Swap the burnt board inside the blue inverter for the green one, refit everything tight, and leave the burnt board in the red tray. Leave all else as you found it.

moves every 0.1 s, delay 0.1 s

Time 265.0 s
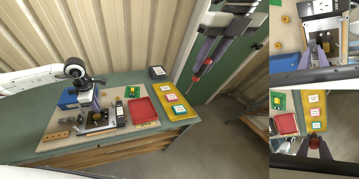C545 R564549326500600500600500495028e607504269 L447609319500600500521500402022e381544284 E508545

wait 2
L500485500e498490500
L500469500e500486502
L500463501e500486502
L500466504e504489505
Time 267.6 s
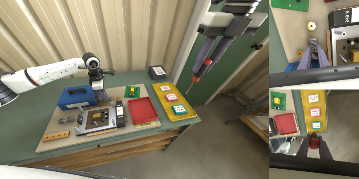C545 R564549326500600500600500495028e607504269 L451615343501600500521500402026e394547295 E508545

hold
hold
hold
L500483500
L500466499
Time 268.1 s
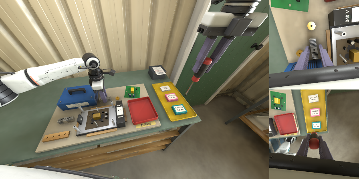C545 R564549326500600500600500495028e607504269 L451612343501600500521500402034e393546295 E508545

L500460499
L500463497e499483501
L499471486e493485496
L498479473500500501503
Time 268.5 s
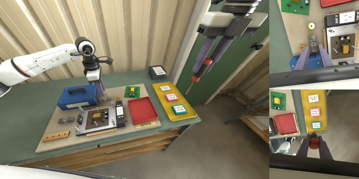C545 R564549326500600500600500495028e607504269 L451597342501600500521500402034e393540295 E508545

L497489458
L497497448499500500505
L497501445
L497504450
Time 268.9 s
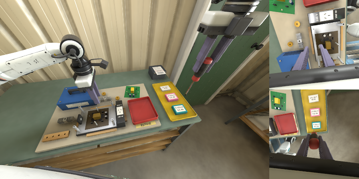C545 R564549326500600500600500495028e607504269 L450593322500600501521501402039e385537289 E508545

L498513465499500500500
L499520481
L500515492
hold
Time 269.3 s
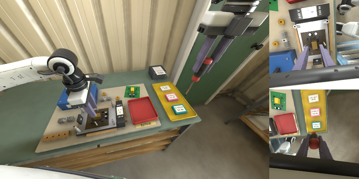C545 R564549326500600500600500495028e607504269 L449599309500600500521500402039e380539282 E508545

hold
hold
L500508501
L500516501
L500517500
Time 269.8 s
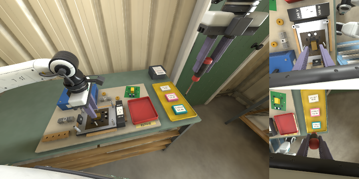C545 R564549326500600500600500495028e607504269 L449601309500600500521500402039e379540282 E508545

L500515500
L500514500
L500513500
L500508500
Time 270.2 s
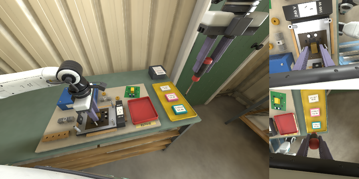C545 R564549326500600500600500495028e607504269 L449608309500600500521500402039e379543282 E508545

hold
hold
L500500500500500500461
hold
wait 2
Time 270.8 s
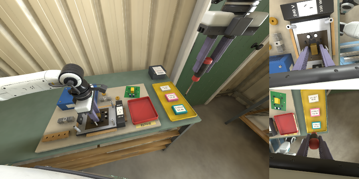C545 R564549326500600500600500495028e607504269 L449610309500600500521500402039e379544282 E508545

hold
hold
hold
hold
L500482500
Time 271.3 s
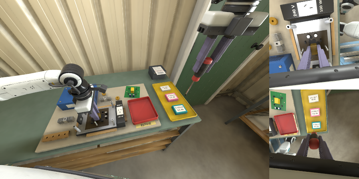C545 R564549326500600500600500495028e607504269 L449610309500600500521500402021e379544282 E508545

L500465500e500486502
L502460501e501482504
L507465502
L521475505
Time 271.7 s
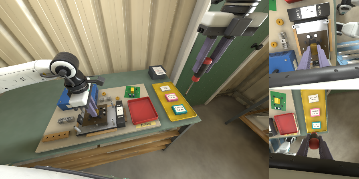C545 R564549326500600500600500495028e607504269 L450598309500600500521500402021e380539283 E508545

L535484508500499500500
L547492511
L555497513500499500500
L557500513500498500500
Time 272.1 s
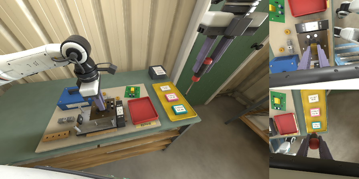C545 R564549326500600500600500495028e607504269 L464590313500600499522500402021e392536295 E508545

L557500513501498499500
L557500513
L556501513501499499500
L552504512501498499500
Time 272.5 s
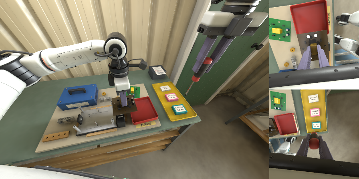C545 R564549326500600500600500495028e607504269 L489590318500600499524499403021e416536307 E508545

L545508511
L529515508
L513523504
L504528502
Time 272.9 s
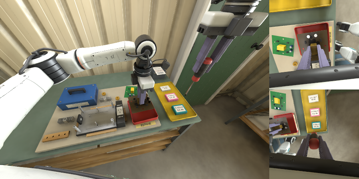C545 R564549326500600500600500495028e607504269 L508595323500600500526500403021e435538311 E508545

L501528500
L500518500
hold
hold
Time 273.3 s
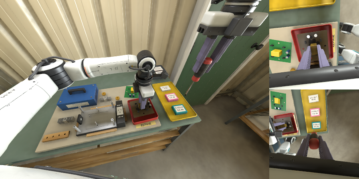C545 R564549326500600500600500495028e607504269 L509605323500600500525500403021e435542310 E508545

hold
L501506500
L502513501
L502517501
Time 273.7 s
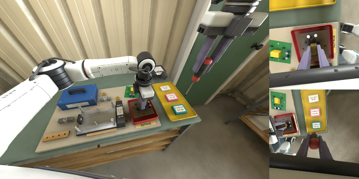C545 R564549326500600500600500495028e607504269 L510607323500600500526500403021e435543310 E508545

L501517501
L500514500
L499511500500500500518
hold
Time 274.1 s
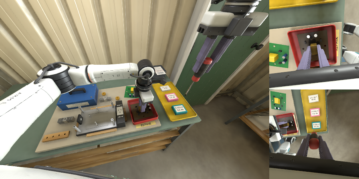C545 R564549326500600500600500495028e607504269 L510614324500600500525500403021e436546310 E508545

L500501500
hold
hold
hold
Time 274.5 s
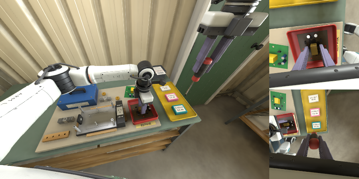C545 R564549326500600500600500495028e607504269 L510614324500600500526500403039e436547310 E508545

hold
L500500500
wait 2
L499484502500502500500
L498471505500507500500
L494475515500521500500
L491487524500534500500
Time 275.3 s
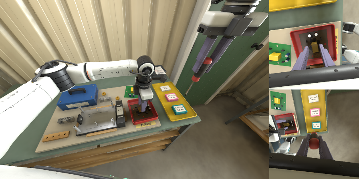C545 R564549326500600500600500495028e607504269 L509608325500600500521500402039e435544310 E508545

L488496531500543500500
L486500534500549501500
L486501536500551500500
L487501536501551500500
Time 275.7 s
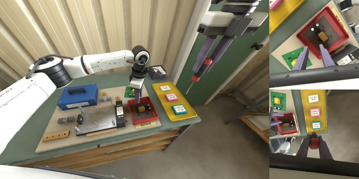C545 R564549326500600500600500495028e607504269 L503605339500600499451499413039e435540310 E508545

L486501536501551500500
L486501535501551500500
L487501534501548500500
L488501532501543500500
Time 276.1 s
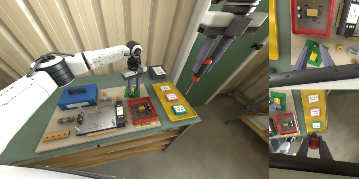C545 R564549326500600500600500495028e607504269 L497605355500600499404500472039e438539311 E508545

L492501522501528500500
L496500509501511500500
hold
hold
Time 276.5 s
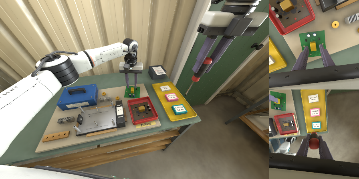C545 R564549326500600500600500495028e607504269 L494606363500600499400500505039e440539311 E508545

L503506501500501501500
L504513502
L503515501
L501514500
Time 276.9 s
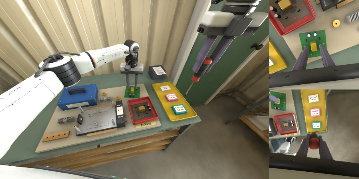C545 R564549326500600500600500495028e607504269 L495608363499600500400499506039e442540311 E508545

L500514500
L500514500
L500509500
hold
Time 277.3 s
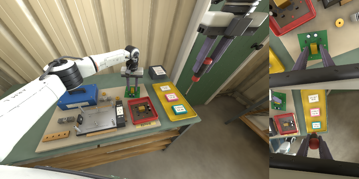C545 R564549326500600500600500495028e607504269 L495615363499600500400499506039e443543310 E508545

hold
L500499500501500500461
hold
hold
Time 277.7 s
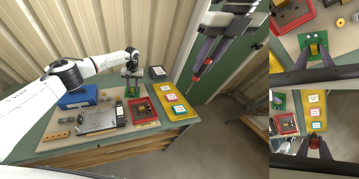C545 R564549326500600500600500495028e607504269 L495615363499600500400499506039e443543310 E508545

hold
hold
hold
hold
